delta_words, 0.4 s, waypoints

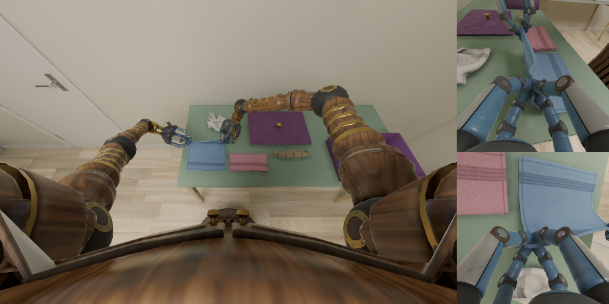R -23 879 544, -34 92 -20, -71 -11 69, 5, tips 0 -13 176, 11 -3 174, -2 11 175, -12 2 175. L -268 884 545, 91 38 -20, 15 -71 -69, 3, tips 0 11 176, 13 0 177, 5 -11 176, -11 2 176. Base. Head 0 62. Camera 1786, 0 89 46, 100 0 0

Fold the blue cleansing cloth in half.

R left 2 up 3 near 16 tipaway 5 cw 1 close 5t500513491i481503487m502479486r522498486 L left 3 up 6 near 18 tipaway 2 ccw 4 tipleft 2 close 3t500488491i476499484m495522485r522498485 B500500500 E501500
